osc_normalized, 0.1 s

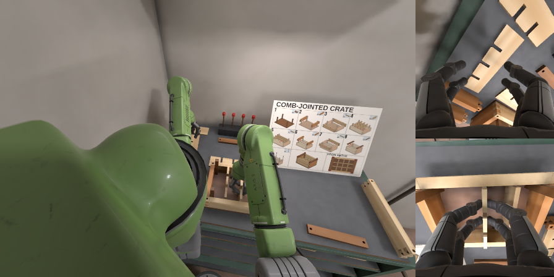R 361 266 86, -1 0 -100, -72 69 0, 2, tips 18 -9 146, 18 9 146, -18 9 147, -18 -9 146. L 315 615 101, 0 0 -100, 99 -11 0, 68, tips 18 42 146, 18 -42 146, -18 -42 147, -18 42 147. Base. Head 56 44. Camera 78 72 651, 40 60 -70, 83 -56 0

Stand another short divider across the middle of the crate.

[0.001, 0.001, -0.015, 0.000, 0.000, 0.000, 1.00, 0.000, 0.000, 0.000, 0.000, 0.000, 0.000, 0.000, 0.000, 0.000, 0.000, 0.000, 0.000, 0.000, 0.000, 0.000, 0.000, 0.000, 0.000, -0.07, 0.000, 0.000, 0.000, 0.000, 0.000, 0.000, 0.000, 0.000, 0.000, 0.000, 0.000, 0.000, 0.000, 0.000, 0.000, 0.000, 0.000]
